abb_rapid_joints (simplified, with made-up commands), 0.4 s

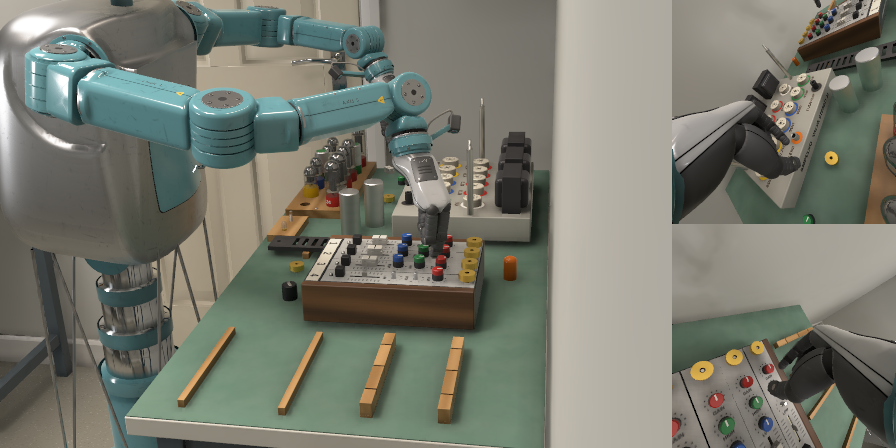R joints 86 20 -79 63 50 -99 104, 626 -209 125, -7 15 -99, 42 -89 -16, 12, tips 15 28 124, 15 66 125, 6 44 75. L joints 66 76 -65 108 85 -50 -6, 485 336 130, 0 -1 -100, -82 58 0, 13, tips 15 -28 124, 15 -67 125, 7 -44 74. Torso joints 307. Base. Camera 796 -1454 643, -23 91 -36, 97 22 -6
T_ROB_R: MoveAbsJ [85.9,19.8,-78.8,62.6,50.5,-98.7,103.7], v10, fine, tool0;
T_ROB_R: g_MoveTo 12.2;
T_ROB_R: Set_thumb [14.8,28.0,124.0];
T_ROB_R: Set_index [15.4,66.4,125.2];
T_ROB_R: Set_middle [6.4,44.0,74.7];
T_ROB_L: MoveAbsJ [65.6,76.1,-65.0,108.2,85.2,-49.7,-6.0], v10, fine, tool0;
T_ROB_L: g_MoveTo 12.5;
T_ROB_L: Set_thumb [15.1,-27.7,124.3];
T_ROB_L: Set_index [15.2,-66.8,125.4];
T_ROB_L: Set_middle [6.6,-43.6,73.8];
Set_torso [306.9];
Set_base [0.0,0.0,0.0];

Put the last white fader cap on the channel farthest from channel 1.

T_ROB_R: MoveAbsJ [82.9,41.2,-79.6,94.3,48.5,-92.3,90.7], v400, fine, tool0;
T_ROB_R: g_MoveTo 11.9;
T_ROB_R: Set_thumb [15.0,28.3,124.0];
T_ROB_R: Set_index [15.2,66.0,125.1];
T_ROB_L: MoveAbsJ [59.8,79.1,-63.3,94.0,108.5,-50.7,-35.8], v200, fine, tool0;
T_ROB_L: g_MoveTo 20.3;
T_ROB_L: Set_thumb [15.1,-22.1,124.3];
T_ROB_L: Set_index [15.2,-71.3,125.4];
T_ROB_L: Set_middle [6.6,-43.7,73.7];
Set_base [0.1,-0.1,0.0];
